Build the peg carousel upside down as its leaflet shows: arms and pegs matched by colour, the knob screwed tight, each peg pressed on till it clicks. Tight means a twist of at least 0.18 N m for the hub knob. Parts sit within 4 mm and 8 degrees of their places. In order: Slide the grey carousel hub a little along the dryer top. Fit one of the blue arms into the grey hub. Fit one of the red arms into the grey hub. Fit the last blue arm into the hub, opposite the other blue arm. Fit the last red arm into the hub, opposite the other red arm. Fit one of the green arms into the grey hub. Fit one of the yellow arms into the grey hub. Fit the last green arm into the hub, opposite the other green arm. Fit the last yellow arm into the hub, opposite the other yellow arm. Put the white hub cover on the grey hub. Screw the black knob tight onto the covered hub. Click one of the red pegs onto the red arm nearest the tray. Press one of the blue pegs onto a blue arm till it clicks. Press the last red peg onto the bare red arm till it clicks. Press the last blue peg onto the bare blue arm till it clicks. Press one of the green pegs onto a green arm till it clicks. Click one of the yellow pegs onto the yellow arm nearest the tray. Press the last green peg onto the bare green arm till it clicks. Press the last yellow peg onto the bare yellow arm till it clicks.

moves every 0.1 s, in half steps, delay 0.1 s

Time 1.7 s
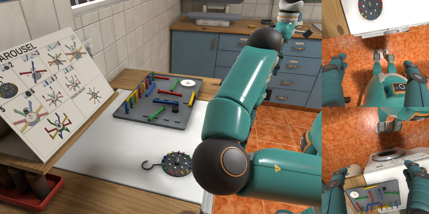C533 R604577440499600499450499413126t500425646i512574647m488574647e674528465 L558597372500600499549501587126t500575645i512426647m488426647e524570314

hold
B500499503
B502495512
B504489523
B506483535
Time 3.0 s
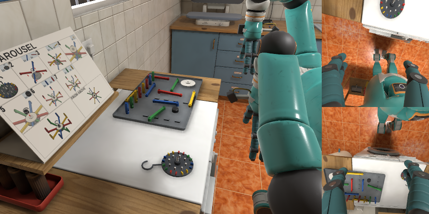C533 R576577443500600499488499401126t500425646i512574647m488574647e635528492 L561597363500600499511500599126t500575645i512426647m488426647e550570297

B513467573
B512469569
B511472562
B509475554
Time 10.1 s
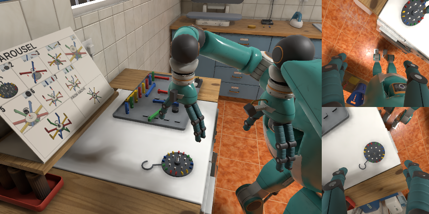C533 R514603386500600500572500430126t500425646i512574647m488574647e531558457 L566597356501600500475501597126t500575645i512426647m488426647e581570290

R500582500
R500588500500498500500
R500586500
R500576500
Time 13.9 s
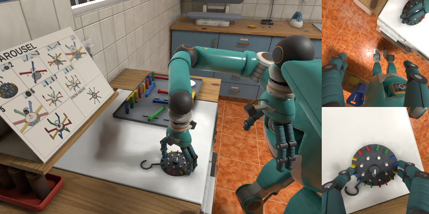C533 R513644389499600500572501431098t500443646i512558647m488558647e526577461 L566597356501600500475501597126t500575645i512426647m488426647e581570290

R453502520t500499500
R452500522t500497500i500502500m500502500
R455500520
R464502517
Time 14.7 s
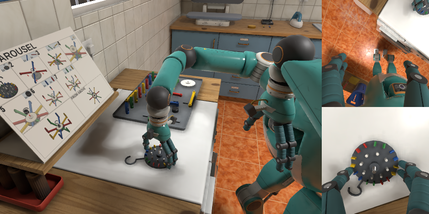C533 R497644396499600500572501430105t500438645i512561647m488560647e526579464 L566597356501600500475501597126t500575645i512426647m488426647e581570290

R500500500m500501500
Rt500493500i500508500m500508500
R500498500
Ri500506500
R500496500
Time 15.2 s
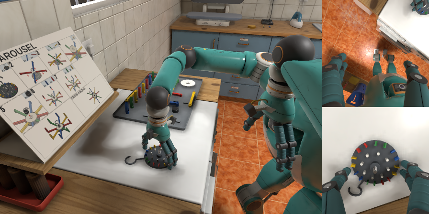C533 R497644396499600500572500431119t500432645i512567646m488567647e526579464 L566597356501600500475501597126t500575645i512426647m488426647e581570290

R500484500
R500466500
R500460500
R500464500
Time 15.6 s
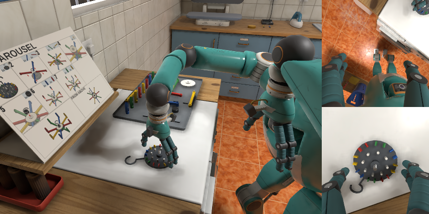C533 R497640396499600500572500430122t500430645i512569646m488569646e526577464 L566597356501600500475501597126t500575645i512426647m488426647e581570290

R500478500
hold
hold
R497498524500498500500t500503500i500498500m500498500
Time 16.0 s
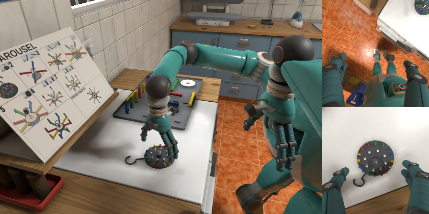C533 R497635396499600500572500430122t500430645i512569646m488569646e526574464 L566597356501600500475501597126t500575645i512426647m488426647e581570290

R495496548500496500500t500512500i500489500m500489500
R493494567500496500500t500513500i500488500m500488500
R493492575502494499500t500510500i500488500m500488500
R491492583502492499500t500506500i500488500m500488500
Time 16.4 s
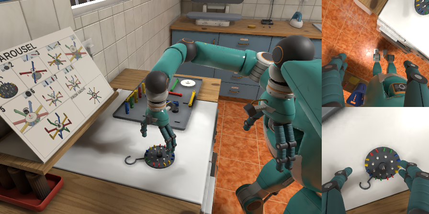C533 R496634405499600500573501432104t500439645i512560647m488560647e527574473 L566597356501600500475500597126t500575645i512426647m488426647e581570290

R490492587501492498500t500504500i500488500m500488500
R491490591501492498500t500504500i500488500m500488500
R491490591501490498500t500506500i500488500m500488500
R490492593502490499500t500508500i500488500m500488500
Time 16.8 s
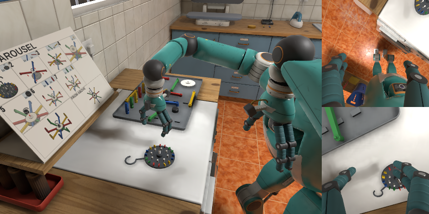C533 R495632424500600500578500437084t500446645i512547647m488547647e531573488 L566597356501600500475500597126t500575645i512426647m488426647e581570290

R490490593502490499500t500509500i500488500m500488500e533490561
R490490593502488499500t500509500i500488500m500488500e536486558
R491490591502488499500t500509500i500488500m500488500e535492554
R491490591502488499500t500510500i500488500m500488500
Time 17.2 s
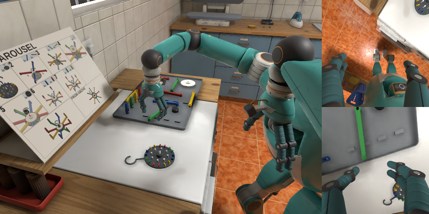C533 R493630445500600501583500444060t500455646i512533647m488533647e538572502 L566597356501600500475500597126t500575645i512426647m488426647e581571290

R489492590501490498500t500512500i500489500m500489500
R489492590501490498500t500512500i500495500m500495500
R490490593502488499500t500512500i500496500m500496500
R490490593502488499500t500512500
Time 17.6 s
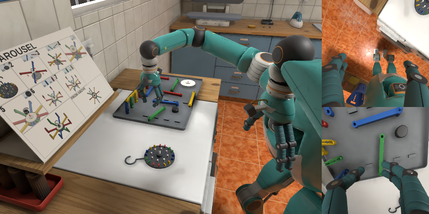C533 R491628465501600502587500451035t500468646i512521647m488521647e546571512 L566597356501600500475500597126t500575645i512426647m488426647e581570290

R490490593502490501500t500505498i500493498m500493498
R491490591502490501500t500503500i500499500m500499500
R491492589502490499500t500505499i500497499m500497499
R491492589501490498500t500512497i500493498m500493498
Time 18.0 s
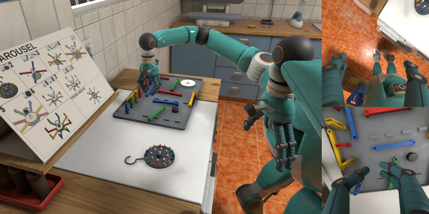C533 R489626486501600503591500459021t500478645i512516646m488516646e553571520 L566597356501600500475500597126t500575645i512426647m488426647e581570290

R489492588500490500500t500500501i500501500m500501500
R490492587502492501500t500498501i500503501m500503501
R493494577502494499500
R494496567502494499500i500503501m500503501
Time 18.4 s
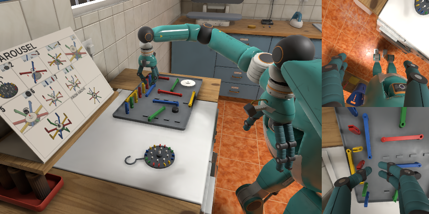C533 R487624505501600504594500465016t500482645i512515646m488515646e557571523 L566597356501600500475500597126t500575645i512426647m488426647e581570290

R494502557
R494508544500498500500
R496512530500498500500
R498508514
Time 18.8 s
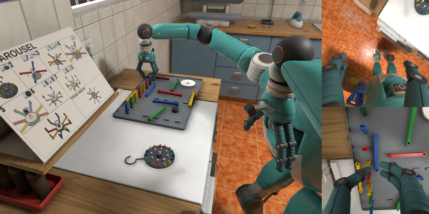C533 R486624518502600504595500468020t500481645i512518646m488518646e558572524 L566597356501600500475501597126t500575645i512426647m488426647e581570290

hold
R500500500
hold
hold
R512524508500502500500
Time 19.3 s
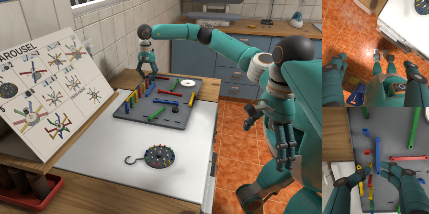C533 R485625520502600505595500469020t500481645i512518646m488518646e558572524 L566597356501600500475501597126t500575645i512426647m488426647e581570290

R521550512500504500500
R516558511
R505554504e505502504
R501548498
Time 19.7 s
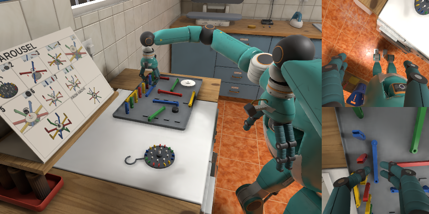C533 R489635522502600505594500467020t500481645i512518646m488518647e561573527 L566597356501600500475501597126t500575645i512426647m488426647e581570290

R499538498
R500526500
R500516500
hold
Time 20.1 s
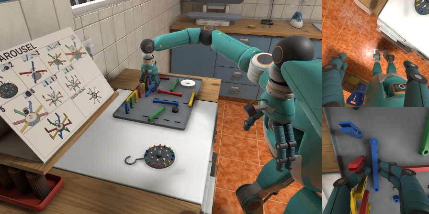C533 R488643522502600505594500467020t500481645i512518646m488518647e560574527 L566597356501600500475501597126t500575645i512426647m488426647e581570290

R500502500
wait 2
Rt500504500i500495500m500496500
hold
Rt500504500i500495500m500495500
Rt500504500i500495500m500495500
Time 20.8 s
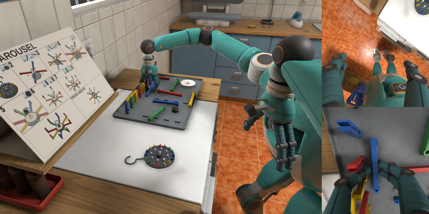C533 R488643522502600505594500467015t500483645i512515647m488516646e560574527 L566597356501600500475501597126t500575645i512426647m488426647e581570290

Rt500504500m500496500
Rt500504499i500497499m500498499
Rt500511495i500491496m500492497
Rt500517491i500486493m500487494
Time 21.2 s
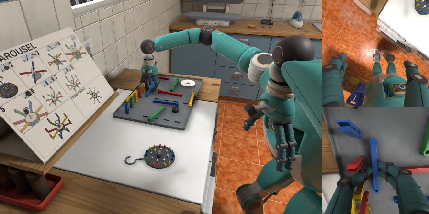C533 R488643522502600505594500467009t500486646i512512647m488513647e560574527 L566597356501600500475501597126t500575645i512426647m488426647e581570290

Rt500516492i500488494m500488495
Rt500516492i500487494m500487494
Rt500517492i500486494m500486494
Rt500518491i500485493
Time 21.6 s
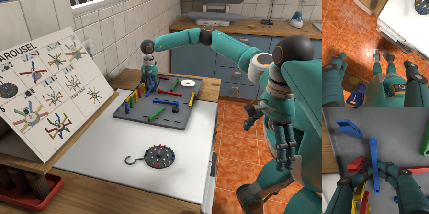C533 R488643522502600505594500467007t500488644i512511646m488512646e560575527 L566597356501600500475501597126t500575645i512426647m488426647e581570290

hold
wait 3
R500470500
R500436500
R500408494499492502500
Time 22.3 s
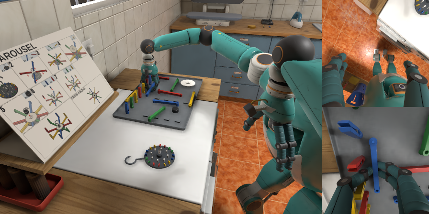C533 R488641522502600505594500467006t500488644i512511646m488512646e561574527 L566597356501600500475501597126t500575645i512426647m488426647e581570290

R498404479500480500500
R494430442500470500500
R489466406500464500500
R488494388498458499500
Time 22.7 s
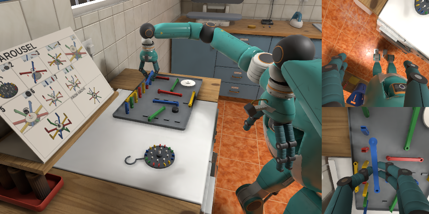C533 R488623516500600504598501480006t500488644i512511646m488512646e560571525 L566597356501600500475501597126t500575645i512426647m488426647e581570290

R489510385498456499500e466498472
R490516383498454499500e464498467
R488516380498450499500
R488516382498448499500
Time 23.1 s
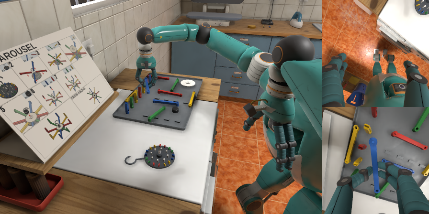C533 R485623490499600503599500513006t500488644i512511646m488512646e553571519 L566597356501600500475501597126t500575645i512426647m488426647e581570290

R489516385496448499500
R490516383496448499500
R490516383498448499500
R488516382498448499500e454506429
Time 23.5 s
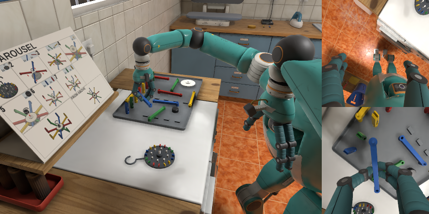C533 R482627464499600501586500551006t500488644i512511646m488512646e542573508 L566597356501600500475501597126t500575645i512426647m488426647e581570290

R487514384498450499500
R489514385498452499500
R489516385499454498500
R487516384499456498500
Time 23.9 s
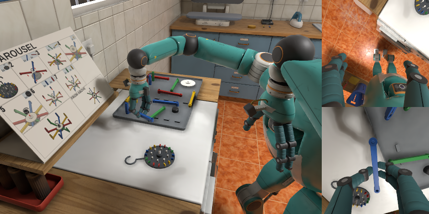C533 R479630438499600500560500580006t500488644i512511646m488512646e532575491 L566597356501600500475501597126t500575645i512426647m488426647e581570290

R489516387498460499500
R492514398498466499500m500485493
R494516413500474500500
R495522438499484502500
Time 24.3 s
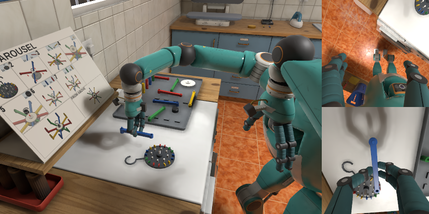C533 R477634414501600500533500594006t500488644i512511646m488512646e526579469 L566597356501600500475501597126t500575645i512426647m488426647e581570290

R494524461499490502500
R497516482
hold
hold
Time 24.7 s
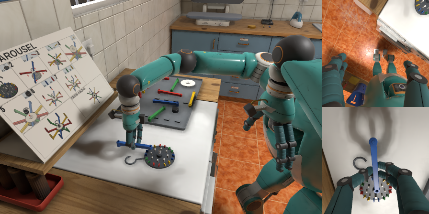C533 R476638404501600500524500597006t500488644i512511646m488511645e525581459 L566597356501600500475501597126t500575645i512426647m488426647e581570290

hold
hold
R503506497504502499500
R507512491509504498500
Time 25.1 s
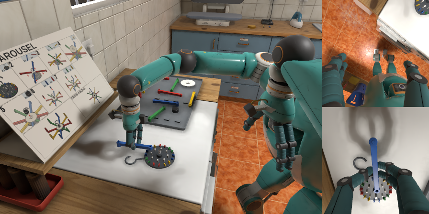C533 R476638404500600500525500597006t500488644i512511646m488511645e525581459 L566597356501600500475501597126t500575645i512426647m488426647e581570290

R504516493
R501516498
R500516500
R500514500
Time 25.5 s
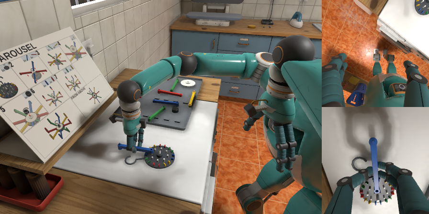C533 R477641403501600504526496596006t500488644i512511646m488511645e525583456 L566597356501600500475501597126t500575645i512426647m488426647e581570290

R500512500
R500510500
hold
hold
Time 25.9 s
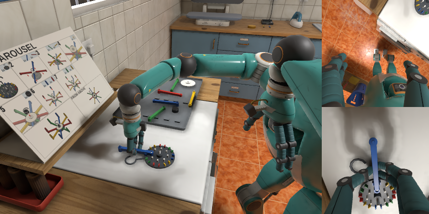C533 R477644403501600504526496596006t500488644i512511646m488511645e525584456 L566597356501600500475501597126t500575645i512426647m488426647e581570290

Rt500514493i500488495m500489495
R500498500t500505498i500496499m500496499
Rt500499500i500501500m500501500
R500492500t500498500i500502500m500502500
R501468504t500497500i500503500m500503500
R504444514t500496500i500504500m500504500
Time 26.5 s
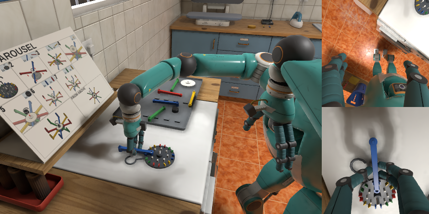C533 R477643403501600504526496596011t500485645i512513646m488513646e525584456 L566597356501600500475501597126t500575645i512426647m488426647e581570290

R512444545t500491500i500510500m500509500
R519456580
R525476603499502502500t500494501m500507501
R529494610t500497501e524482619
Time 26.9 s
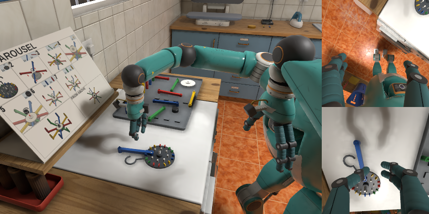C533 R480632415500600503527497596027t500477645i512522646m488521646e526578468 L566597356501600500475500597126t500575645i512426647m488426647e581570290

R530502613500502500500
R530502615500502500500t500499500
R530502615
R528502612499500502500
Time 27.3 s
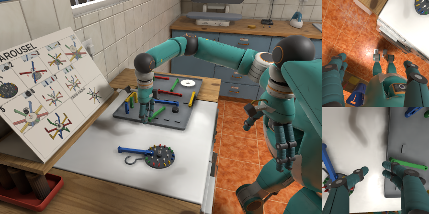C533 R487632440499600503528497596031t500475645i512523646m488524647e533575493 L566597356501600500475500597126t500575645i512426647m488426647e581570290

R530502615499502502500
R530502613
R530502613500502500500
R530502615
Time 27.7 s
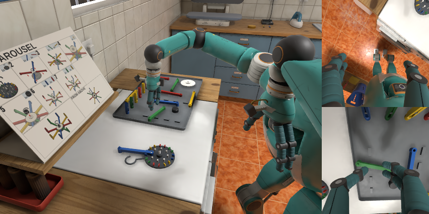C533 R494632466498600502529498596031t500475645i512523646m488524647e546574514 L566597356501600500475500597126t500575645i512426647m488426647e581570290

R530502613499502502500
R530502613
R530502613
R527502610500500500500
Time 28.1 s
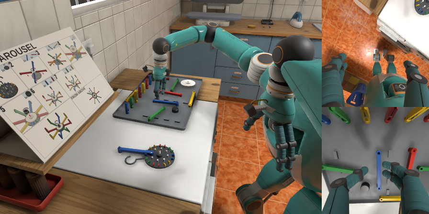C533 R501633491496600502530499595031t500475645i512523646m488524647e563571528 L566597356501600500475500597126t500575645i512426647m488426647e581570290

R524502598
R522506583500502500500
R517514559
R510518538
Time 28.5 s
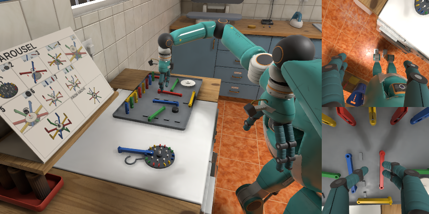C533 R506634511495600502531500595031t500475645i512523646m488524647e577568534 L566597356501600500475500597126t500575645i512426647m488426647e581570290

R505512520500500500500
hold
R500500500
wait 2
R496516499500504500500t500505500i500496500m500495500
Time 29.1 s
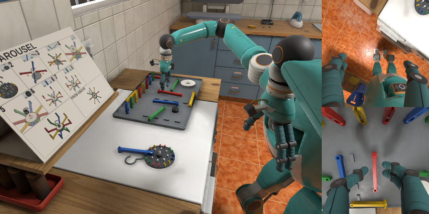C533 R507636515495600502531500595031t500475645i512523646m488524647e580567535 L566597356501600500475501597126t500575645i512426647m488426647e581570290

R492530498498506499500
R494532498i500496500m500494500
R498524499t500505500i500496500m500494500
R500514500t500505500i500496500m500494500
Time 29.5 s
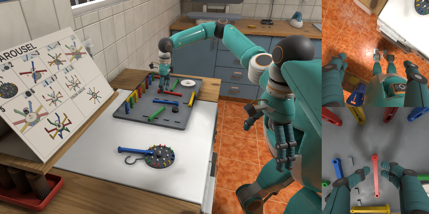C533 R506640514496600501533500594023t500479645i512520646m488519647e578568534 L566597356501600500475501597126t500575645i512426647m488426647e581570290

R500508500t500505500i500496500m500494500
R500506500t500505500i500496500m500494499
Rt500505500i500496500
Rt500502500i500496500m500499500
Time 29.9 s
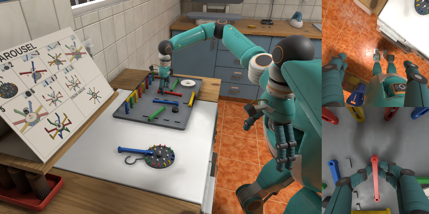C533 R506643515496600501533500594012t500485645i512516646m488513647e578569534 L566597356501600500475501597126t500575645i512426647m488426647e581570290

Rt500499500i500496500
Rt500505498i500498499m500496499
Rt500514494i500492497m500489496
Rt500521490i500487494m500485493
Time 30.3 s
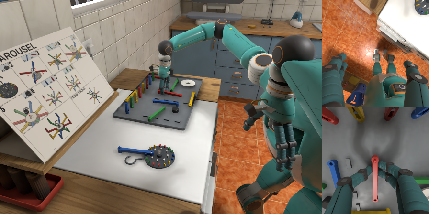C533 R506643515496600501533500594010t500485646i512513647m488512647e578569534 L566597356501600500475501597126t500575645i512426647m488426647e581570290

Rt500518491
R500494500t500516493i500488495m500486494
R501470496t500515493
R500448485500504500500i500489496m500487495
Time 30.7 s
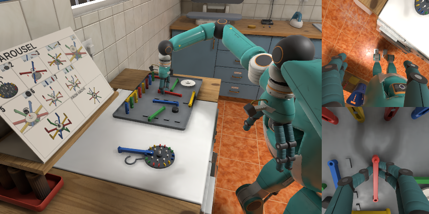C533 R506642514495600501533500594006t500488645i512513646m488511646e578569534 L566597356501600500475501597126t500575645i512426647m488426647e581570290

R500450454500516500500
R500464421500530500500t500514494
R500482398501544498500
R500498390501552498500i500490496m500488495
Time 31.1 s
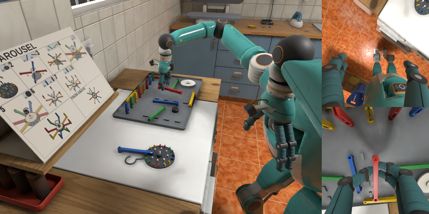C533 R506633504495600501545501589007t500488645i512513646m488511647e576568533 L566597356501600500475501597126t500575645i512426647m488426647e581570290

R501504388498558499500e440510470
R501506388498564499500e436506463
R499504387498566499500t500513494
R501506386496568499500
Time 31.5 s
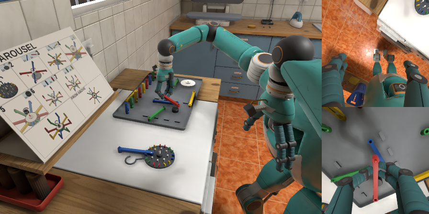C533 R506633480498600502578500563007t500488645i512513646m488511647e563571527 L566597356501600500475501597126t500575645i512426647m488426647e581570290

R501504388496568501500m500489495
R501506388496566501500
R501506388496562501500
R500506390498556499500e441504429
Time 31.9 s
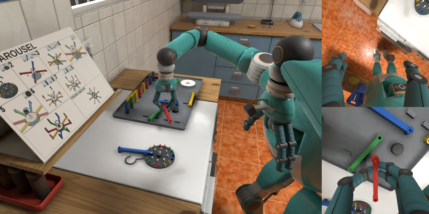C533 R506634455499600501598501517007t500488645i512513646m488511647e548573515 L566597356501600500475501597126t500575645i512426647m488426647e581570290

R500506404498546499500e451498430
R500508419498536501500
R502516440498524501500
R500518463498514501500
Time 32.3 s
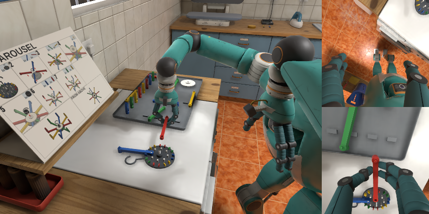C533 R506636433500600500598500482007t500488645i512513646m488511646e537574500 L566597356501600500475501597126t500575645i512426647m488426647e581571290

R501514484
hold
hold
R500500500
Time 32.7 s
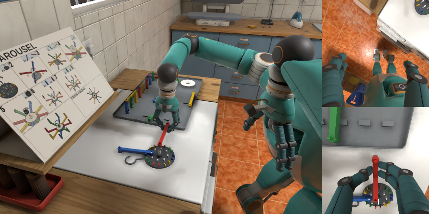C533 R506638428499600499597501475007t500488645i512513646m488511646e534575497 L566597356501600500475501597126t500575645i512426647m488426647e581570290

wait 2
R500506500498494493500
R502512501498490487500
R502514501
R500514500
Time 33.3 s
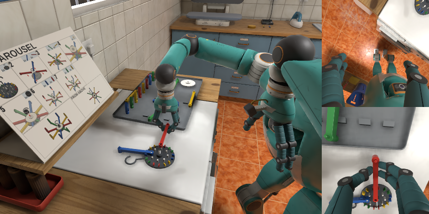C533 R506640428504600498598496479007t500488645i512513646m488511646e534577496 L566597356501600500475501597126t500575645i512426647m488426647e581570290

R500514500
R500512500
R500510500
R500508500
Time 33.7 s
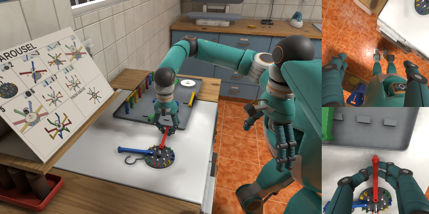C533 R506643428505600498598495480007t500488645i512513646m488511646e534578496 L566597356501600500475501597126t500575645i512426647m488426647e581570290

hold
R500502500
hold
R500500500
R500500500501500498500t500510496i500492497m500491497
